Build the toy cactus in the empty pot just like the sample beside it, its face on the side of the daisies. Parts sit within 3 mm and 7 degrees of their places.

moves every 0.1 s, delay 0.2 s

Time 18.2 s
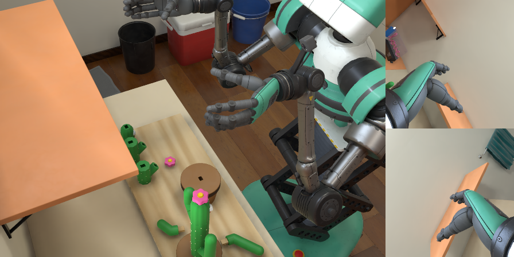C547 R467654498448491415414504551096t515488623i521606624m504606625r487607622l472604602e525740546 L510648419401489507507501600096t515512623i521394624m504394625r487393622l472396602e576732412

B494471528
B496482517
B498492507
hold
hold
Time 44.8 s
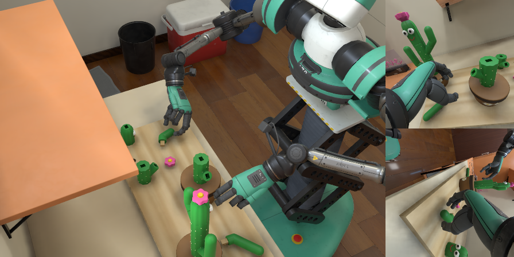C547 R479773507457583463566500425044t515517624i524576625m506576625r491540566l479539560e530742608 L520747425459590516576524560045t516483625i524424625m506423625r490460566l479461559e638701401

hold
R500502500500500500500
hold
hold
R499501500500500500500t500505500i498501500m498493500
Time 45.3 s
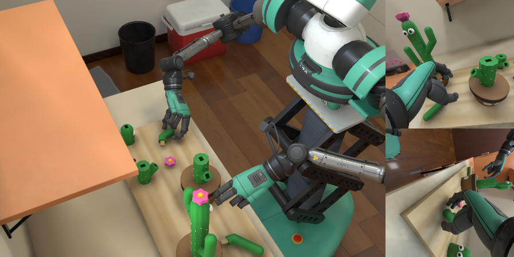C547 R478775506457582463566500425044t515517624i523576625m506576625r491540566l479539560e529742607 L520747425459590516576524560045t516483625i524424625m506423625r490460566l479461559e638701401

Rt502516500i498496500m498490500
Ri498492501m499491500
R500500500 L500500500
Rt500504500i499492501m500497500
Rt499505500i500491500m500494499
Rt499507499i500491499m500492499
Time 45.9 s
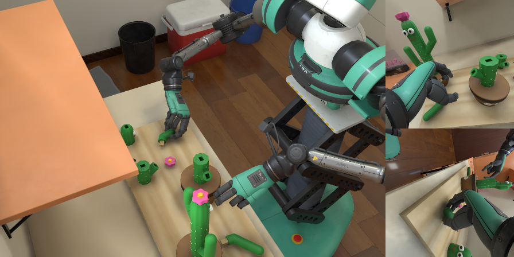C547 R478775506458582462566500425023t517531624i521570626m504567626r491540566l479539560e529742607 L520747425459590516576524560045t516483625i524424625m506423625r490460566l479461559e638701401

Rt499510498m500491498
Rt499513497m500491497
Rt499515496i500494499
Rt499517495m500492496
hold
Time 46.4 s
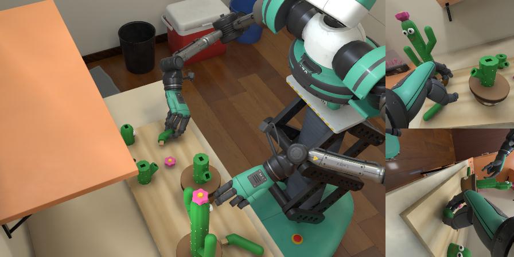C547 R478775506457582462566500425020t516530625i521567627m503565626r491540566l479539560e530742607 L520747425459590516576524560045t516483625i524424625m506423625r490460566l479461559e638701401

hold
R500496500
R500490500
R499483498500502498500
R499481496499504494500
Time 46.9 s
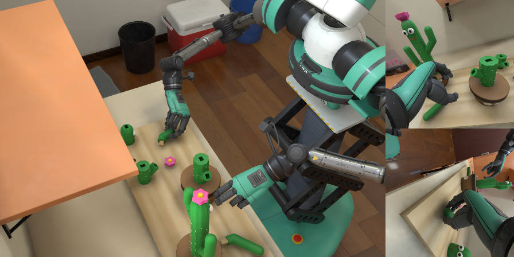C547 R478773506457582463566500425020t516531625i521567627m503565625r491540566l479539560e529742607 L520747425459590516576524560045t516483625i524424625m506423625r490460566l479461559e638701401

R499481492498508489500
R499483488497512485500
R499485486496516481500
R499486484495517479500
R499486484495517479500
